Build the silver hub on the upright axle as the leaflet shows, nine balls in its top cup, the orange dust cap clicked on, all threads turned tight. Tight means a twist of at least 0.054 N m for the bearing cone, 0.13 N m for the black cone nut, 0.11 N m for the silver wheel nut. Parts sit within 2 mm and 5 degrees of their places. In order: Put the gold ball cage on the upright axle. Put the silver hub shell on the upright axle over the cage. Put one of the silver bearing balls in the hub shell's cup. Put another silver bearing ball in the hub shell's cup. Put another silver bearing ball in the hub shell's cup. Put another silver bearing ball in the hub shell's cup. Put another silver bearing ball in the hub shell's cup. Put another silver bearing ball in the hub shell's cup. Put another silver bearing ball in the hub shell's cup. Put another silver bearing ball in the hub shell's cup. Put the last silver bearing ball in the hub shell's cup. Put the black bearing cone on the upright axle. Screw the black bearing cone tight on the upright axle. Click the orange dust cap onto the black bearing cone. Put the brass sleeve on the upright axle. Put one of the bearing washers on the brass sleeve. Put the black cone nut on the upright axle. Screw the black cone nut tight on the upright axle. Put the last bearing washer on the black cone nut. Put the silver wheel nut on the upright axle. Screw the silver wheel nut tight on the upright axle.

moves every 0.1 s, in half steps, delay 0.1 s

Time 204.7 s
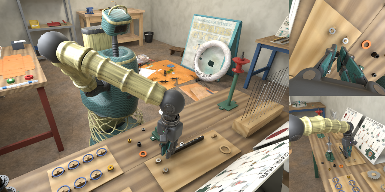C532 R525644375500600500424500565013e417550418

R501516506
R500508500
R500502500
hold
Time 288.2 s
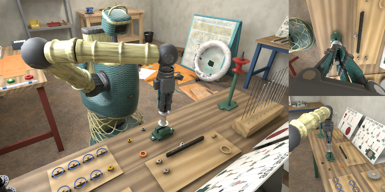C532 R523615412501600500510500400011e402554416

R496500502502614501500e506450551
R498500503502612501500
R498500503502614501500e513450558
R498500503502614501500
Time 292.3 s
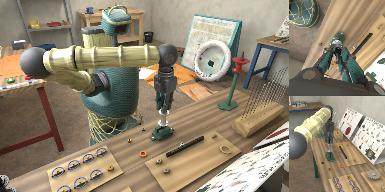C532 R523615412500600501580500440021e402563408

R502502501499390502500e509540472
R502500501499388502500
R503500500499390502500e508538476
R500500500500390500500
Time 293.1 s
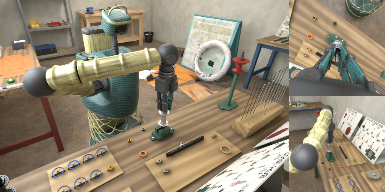C532 R523616412500600500564500577011e406577398

R500498500501584498500
R499498502501606498500e490470520
R499500502500610500500
R497498500503612500500e492466524
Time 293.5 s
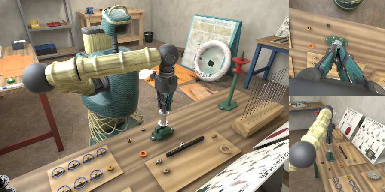C532 R523616412500600500592500538011e404574400

R497498500501614498500
R497498500501614498500e493462525
R497500500502614501500
R497500500502612501500e497460530
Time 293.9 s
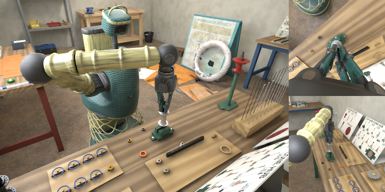C532 R523616412501600500590499457011e403566406

R496500502502612501500
R496500502503612500500e496458535
R496500502500612500500
R496500502502612501500e501454541
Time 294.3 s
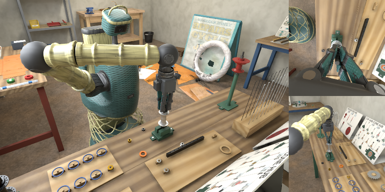C532 R523616412501600500530500405011e402557413

R496500502502612501500
R496500502502614501500e506452548
R498500503502614501500
R498500503503612500500e511450557
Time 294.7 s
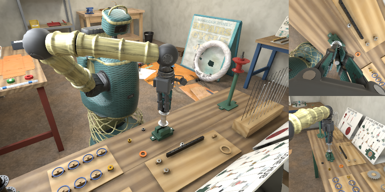C532 R523616412501600500450500414011e403547422

R498500503502612501500e515448559
R498500503502614501500
R498500503502614501500e523446571
R498500503502612501500
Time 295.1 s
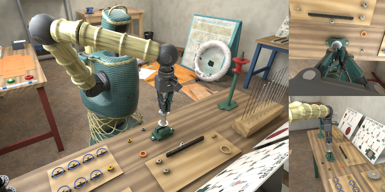C532 R523616412501600500402501479011e406536435

R498500503502612501500e535450578
R499500504502614501500
R500500503502612501500e545456586
R500502503500612500500
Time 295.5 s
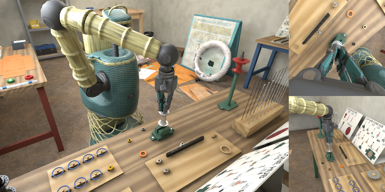C532 R523616412500600500413500549011e413525451

R500502503500608500510e552466586
R500502503500570500500
R499500502500528500500
hold
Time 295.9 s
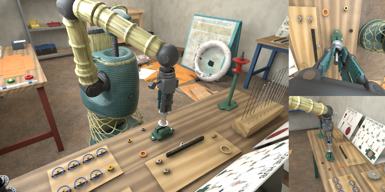C532 R523616413500600500476500597021e422519467

hold
hold
hold
R500500500499454502500
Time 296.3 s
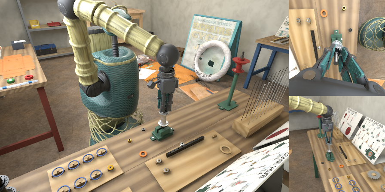C532 R523616412500600500478500598021e423518468

R500500500499408502500e455528424
R498500499500390500500
R498500499500388500500e450544408
R502498501499390502500
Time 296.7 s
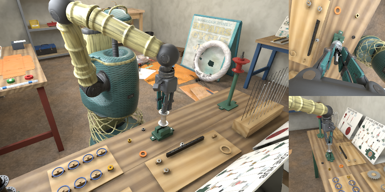C532 R523616412500600500431500572021e415523456

R500500500499390502500e464550419
R498502499499388502500
R498500499500390500500e471554424
R500500500500390500500
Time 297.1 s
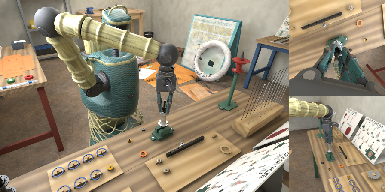C532 R523616412500600499400500498021e407533438

R500500500499388502500e483556434
R499500502499390502500
R500500500499388502500e490554444
R500500500499388502500
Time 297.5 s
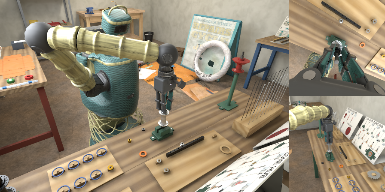C532 R523616412501600499434500425021e403545425

R502502501499388502500e498550450
R502500501499390502500
R500500500499390502500e500548457
R500500500499388502500
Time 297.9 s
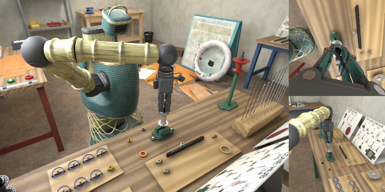C532 R523616412501600500511499401021e402555414

R502500501502388501500
R502500501499388502500e507542468
R502500501499390502500
R501502498499390502500e508542471
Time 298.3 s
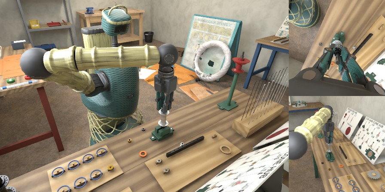C532 R523615412500600500581500441021e402564407

R502500501500390500500
R502500501500392500500
R502500501499392502500e510534477
R502500501499394502500
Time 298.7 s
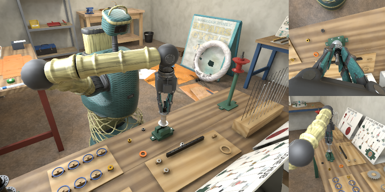C532 R523616412500600501598500519021e404572402

R503502500499396502479e510534480
R500500500500430500500
R502500501500476500500
R499498502500532500500
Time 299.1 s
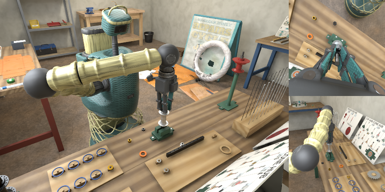C532 R524616412500600501564500577011e406579398

R499500502500580500500e492476514
R499500502500604500500
R499500502500610500500e492468519
R499500502501608498500
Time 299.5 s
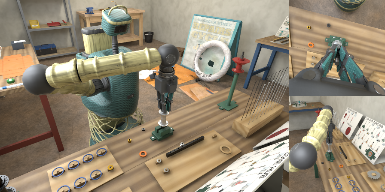C532 R523616412500600500592500540011e405574400

R499500502501610498500
R497500500501612498500e490462525
R497500500503612500500
R497500500503612500500e495462529
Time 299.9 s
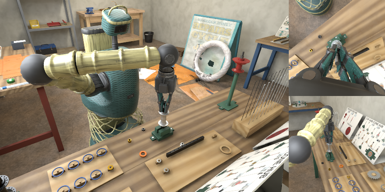C532 R523616412501600500592499461011e403567405

R497500500502614501500
R497500500502614501500e499458534
R498500503502612501500
R498500503502614501500e500454538
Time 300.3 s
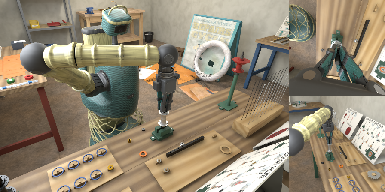C532 R523616412501600500534500406011e402558412

R498500503502614501500
R496500502502614501500e504452546
R496500502502612501500
R498500503502614501500e510450556
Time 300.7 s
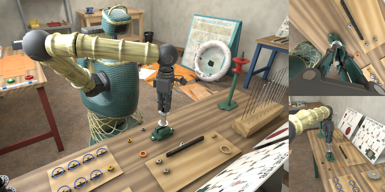C532 R523616412501600500463500407011e402548421

R498500503500612500500
R498500503502612501500e518448562
R498500503503614500500
R498500503503614500500e526448571
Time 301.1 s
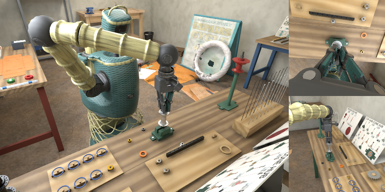C532 R523616412500600499403500474011e405538433

R498500503502612501500
R500500503502614501500e539450581
R500500503502612501500
R500502503502612501500e549458587
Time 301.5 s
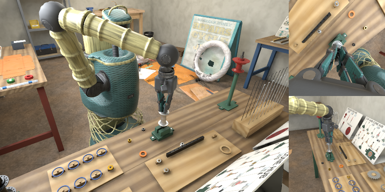C532 R523616412500600500416500555011e412527449

R500502503500612500510e552462589
R500502503500582500500
R499498502499536502500
hold
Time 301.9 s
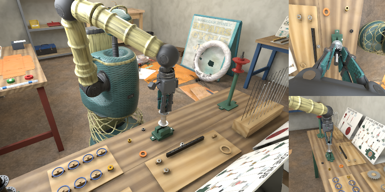C532 R523616412500600500470500596020e421519465

hold
R502500501500500500500
hold
R500500500
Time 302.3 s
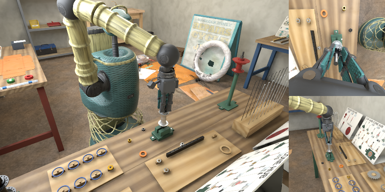C532 R523616412499600500478500598021e422519467

hold
hold
R500500500500468500500e481512470
R500500500500422500500
R498500499500394500500e448536414
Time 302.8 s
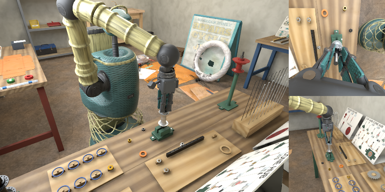C532 R523616413499600500470500595021e421520464

R500500500499390502500e450542411
R499498502499390502500
R500500500500390500500e461550419
R500500500500390500500
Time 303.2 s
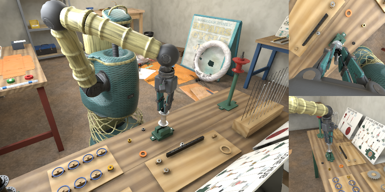C532 R523616412500600499415500553021e411528447

R498500499499390502500e472554425
R500498500499390502500
R500500500500390500500e482554435
R500502500500390500500
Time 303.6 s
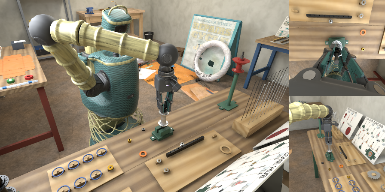C532 R523616412500600499407500464021e405539431

R499500502499388502500e489552443
R502500501499390502500
R502500501499388502500e497550452
R500500500499388502500
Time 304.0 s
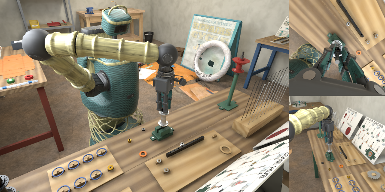C532 R523616412501600500463500407021e402550419

R500500500499390502500e499548459
R502500501499390502500
R502502501500388500500e503546464
R500500500500390500500
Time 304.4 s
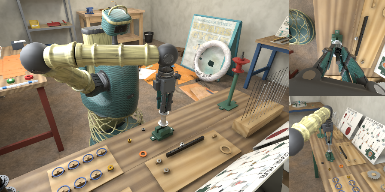C532 R523616412501600500535500406021e402560410

R500500500499390502500e506540469
R503500500499390502500
R503502500499388502500e511538473
R502500501499390502500
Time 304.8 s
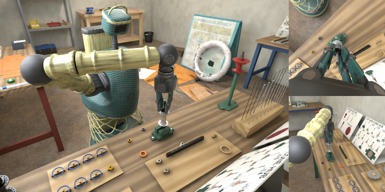C532 R523616412500600500593500462021e403568404

R502500501499392502500e510536477
R502498501499392502500
R502500501500394500500e508534481
R502500501500420500479
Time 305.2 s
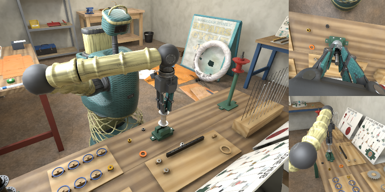C532 R523616412499600500586500551021e405576399

R502500501500460500500
R500500500500514500500
R499500502500568500500e494482511
R499500502500600500500
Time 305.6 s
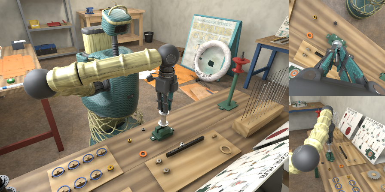C532 R523616412500600501567500574011e406578398

R499500502501608498500e491470518
R497500500501610498500
R497500500503612500500e493466522
R497500500502612501500
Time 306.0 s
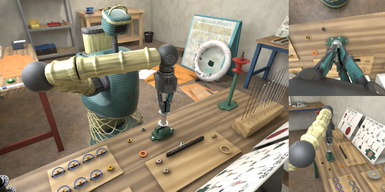C532 R523616412501600501600499508011e404572401

R497500500502612501500e495462526
R497500500500612500500
R497500500502614501500e495460529
R497500500502614501500
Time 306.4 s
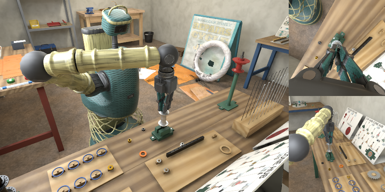C532 R523616412501600500580500440011e402564407

R496500502503614500500e496458535
R496500502500614500500
R496500502502614501500e501454541
R496500502502614501500
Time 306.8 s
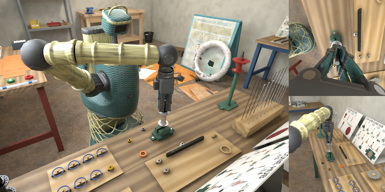C532 R523616412501600500500500400011e402555415

R496500502503614500500e506452548
R498500503502614501500
R498500503502612501500e513450555
R498500503502612501500
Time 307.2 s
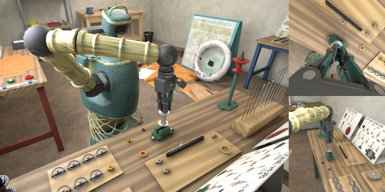C532 R523616412501600500425501433011e403544425

R498500503502614501500e519448563
R498500503502612501500
R498500503502612501500e529448573
R498502503502614501500
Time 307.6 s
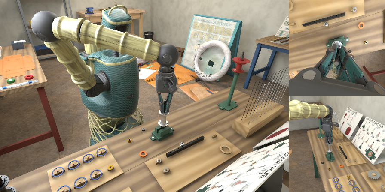C532 R523616412500600500400501509011e407534438

R499502502500614500500e539452584
R500502503500614500500
R500502503502612501500e551458588
R500502503502592501510
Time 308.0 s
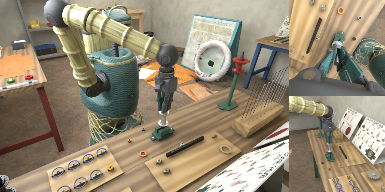C532 R523616412500600500440500580011e415524455

R500502503500548500500
hold
hold
hold
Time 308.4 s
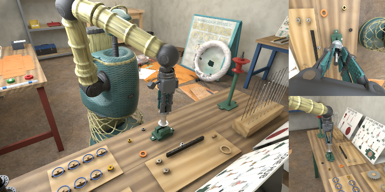C532 R523616412500600500478500598021e421519465

hold
hold
R500500500499454502500e475516460
R499500502499408502500
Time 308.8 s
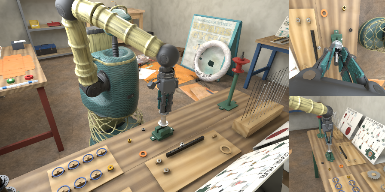C532 R523616412500600500478500598021e421519465

R495500496500390500500e449542409
R498498499500390500500
R500498500499390502500e461548416
R502500501499390502500
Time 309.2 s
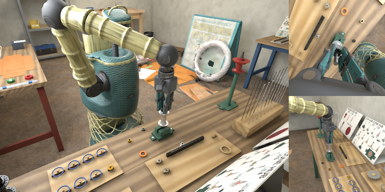C532 R523616412500600499418500557021e411527448

R500502500500390500500e471554424
R499500502499390502500e474556426
R498500499499390502500
R500500500499388502500e485552438
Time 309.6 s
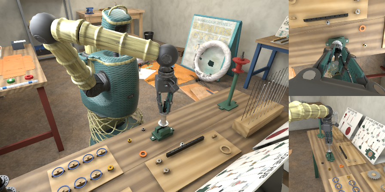C532 R523616412500600499403500478021e405538432

R500500503499390502500
R500500500502388501500e491552447
R500500500500388503500e494554449
R501502498499388502500
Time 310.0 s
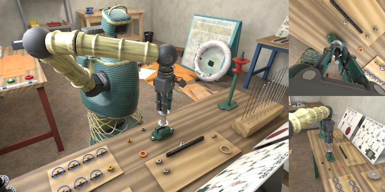C532 R523616412501600500451500413021e402549420

R500500500499390502500e499546459
R500498503500390500500
R500500500500388500500e501546463
R502502501499388502500
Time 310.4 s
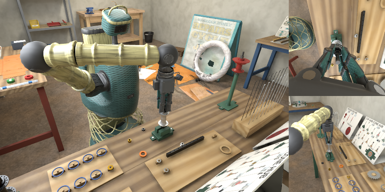C532 R523616412501600500531500405021e402559411

R503502500499388502500e506542469
R503500500499388502500
R500500500500390500500e507538472
R502498501500390500500
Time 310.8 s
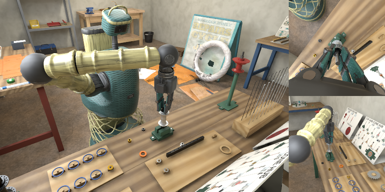C532 R523616412500600500586500450021e403568405

R500500500499392502500e508536476
R502502501497394500500
R502502501499394502500e510534480
R502498501499396502479
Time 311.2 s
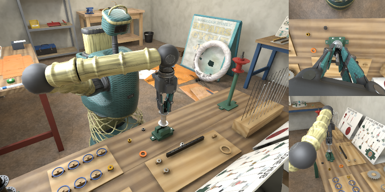C532 R523616412500600500596500528021e405575399

R503500500500430500500
R502500501500476500500
R500500500500530500500e498496503
R500500500500576500500
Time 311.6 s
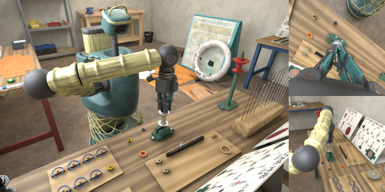C532 R524616412500600500563500578011e406579397

R497500500500600500500e491472515
R497500500501606498500
R497500500503606500500e491468521
R497500500502608501500
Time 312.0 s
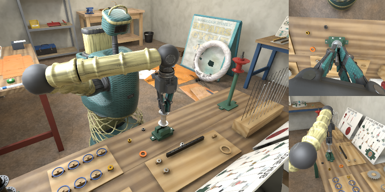C532 R523616412500600500597500524011e404574400

R497500500502608501500e493466522
R497500500500608500500
R497500500500608500500e493464525
R497500500502608501500
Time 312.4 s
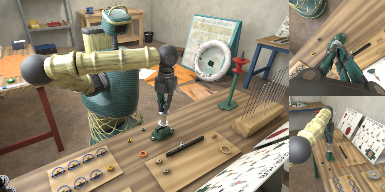C532 R523616412501600501585500448011e403567405

R497500500503606500500e495462529
R496500502500606500500
R496500502500606500500e497458536
R496500502502608501500
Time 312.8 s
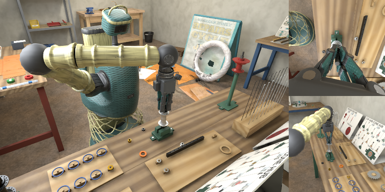C532 R523616412501600500523500403011e402558411

R496500502503608500500e502456540
R496500502502606501500
R496500502502608501500e507454546
R498500503502608501500
